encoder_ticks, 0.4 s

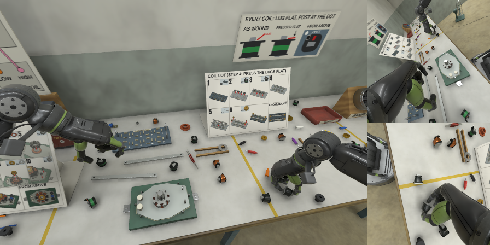R joints 61 62 -74 101 78 -75 -22, 416 -327 825, -25 -42 -87, 46 74 -49, 18, tips 15 24 124, 15 69 125, 7 43 74, -10 41 66, -21 39 60. L joints 31 65 -11 122 100 -87 -25, 360 255 1005, -1 0 -100, -36 93 0, 37, tips 15 -11 114, 15 -83 115, 6 -43 74, -10 -40 66, -21 -39 60. Torso joints 405. Base. Head 6 41. Camera 106 8 1382, 75 7 -66, 10 -100 0
2742,2757,1208,3194,2933,1190,1802,18,15,24,124,15,69,125,7,43,74,-10,41,66,-21,39,60,2406,2792,1921,3442,3189,1060,1765,37,15,-11,114,15,-83,115,6,-43,74,-10,-40,66,-21,-39,60,405,0,0,2048,2112,2517

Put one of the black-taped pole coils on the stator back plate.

2742,2757,1209,3194,2933,1190,1802,12,15,28,124,15,66,125,6,43,74,-10,41,66,-20,39,59,2406,2792,1921,3442,3189,1060,1765,38,15,-11,114,15,-83,115,6,-44,74,-10,-40,66,-21,-39,60,405,0,0,2048,2114,2516
